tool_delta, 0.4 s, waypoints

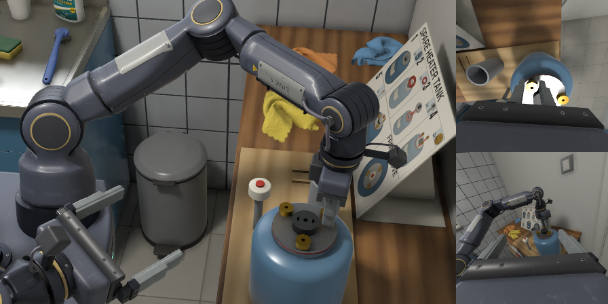R -97 600 538, 70 14 70, 67 21 -71, 110. L 193 791 749, 0 100 1, -29 1 -96, 30. Base. Camera 1773, 1 66 75, 100 -2 0

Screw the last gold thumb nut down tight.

R500500500500500500500 L498497499499500396500 B500500500
